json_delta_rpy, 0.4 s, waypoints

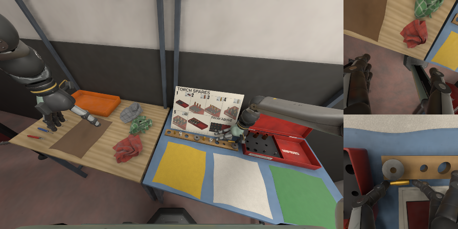R 544 -391 19, 0 4 -100, 17 98 4, 51, tips 0 -35 145, 23 102 129, 0 33 147, -23 103 129. L 421 364 334, 0 1 -100, 1 -100 -1, 126, tips 0 76 145, 23 -74 147, 0 -74 147, -23 -74 147. Base. Head 0 45. Camera 136 0 669, 70 0 -71, 0 -100 0

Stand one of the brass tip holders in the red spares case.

{"right": {"position": {"x": -2.0, "y": 0.0, "z": -2.0}, "rotation": {"roll": 0.1, "pitch": 0.0, "yaw": 0.5}, "grip": 0.33, "thumb": {"thumb_x": 0.0, "thumb_y": 5.1, "thumb_z": -0.2}, "index": {"index_x": 0.0, "index_y": 0.3, "index_z": -0.3}, "middle": {"middle_x": 0.0, "middle_y": -5.0, "middle_z": 0.0}, "ring": {"ring_x": 0.0, "ring_y": 0.6, "ring_z": -0.1}}, "left": {"position": {"x": 0.0, "y": 0.0, "z": -0.1}, "rotation": {"roll": -0.3, "pitch": 0.1, "yaw": -0.4}}, "base": {"forward": -0.5, "left": -0.4, "turn_left": 0.0}}
